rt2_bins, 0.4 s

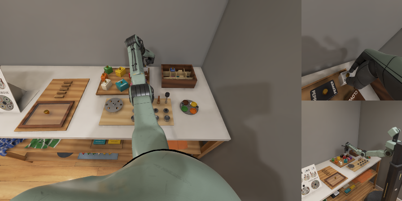R 834 342 83, 9 15 -99, 85 -53 -1, 8, tips 19 37 149, 21 74 151, 8 52 89, -13 48 79. Base. Head 20 52. Camera 101 27 624, 58 22 -78, 35 -94 0

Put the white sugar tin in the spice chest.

0 130 130 122 128 127 128 255 129 134 128 129 121 127 128 128 128 128 128 128 128 128 128 128 128
